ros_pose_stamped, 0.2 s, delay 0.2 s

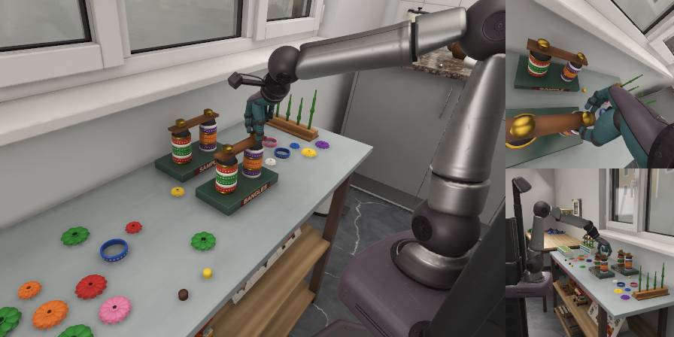R 522 141 160, -1 -1 -100, 97 -26 -1, 36, tips 15 21 124, 24 72 125, 6 73 125, -10 40 66, -21 39 60. Base. Camera -120 596 536, 69 -49 -53, -54 -84 8
pose: {position: {x: 0.5225, y: 0.1408, z: 0.1598}, orientation: {x: -0.794, y: -0.608, z: 0.005, w: 0.000}}
gripper: {position: 0.0361}
thumb: {thumb_x: 0.0147, thumb_y: 0.0213, thumb_z: 0.1241}
index: {index_x: 0.0238, index_y: 0.0722, index_z: 0.1253}
middle: {middle_x: 0.0058, middle_y: 0.0727, middle_z: 0.1252}
ring: {ring_x: -0.0102, ring_y: 0.0400, ring_z: 0.0661}
little: {little_x: -0.0214, little_y: 0.0390, little_z: 0.0595}
base: {forward: 0.0000, left: 0.0000, turn_left: 0.000}

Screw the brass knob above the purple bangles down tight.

pose: {position: {x: 0.5229, y: 0.1409, z: 0.1608}, orientation: {x: -0.510, y: -0.860, z: 0.004, w: -0.001}}
gripper: {position: 0.0365}
thumb: {thumb_x: 0.0148, thumb_y: 0.0214, thumb_z: 0.1242}
index: {index_x: 0.0238, index_y: 0.0728, index_z: 0.1253}
middle: {middle_x: 0.0058, middle_y: 0.0729, middle_z: 0.1252}
ring: {ring_x: -0.0102, ring_y: 0.0401, ring_z: 0.0663}
little: {little_x: -0.0213, little_y: 0.0388, little_z: 0.0597}
base: {forward: 0.0000, left: 0.0001, turn_left: 0.000}
